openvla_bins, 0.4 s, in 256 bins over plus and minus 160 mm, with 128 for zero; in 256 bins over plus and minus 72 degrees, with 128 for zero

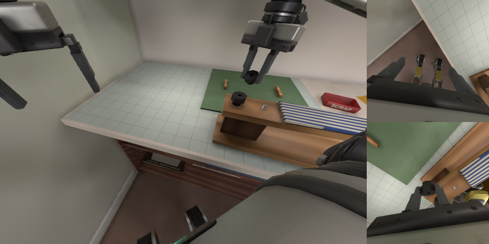R 198 -132 353, -10 76 64, 63 55 -55, 34. L -235 -56 230, 0 69 72, 90 -31 30, 110. Base. Camera 331, 0 -69 -72

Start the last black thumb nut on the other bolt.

138 147 100 110 87 81 46 128 128 128 128 128 128 255 128 128 128
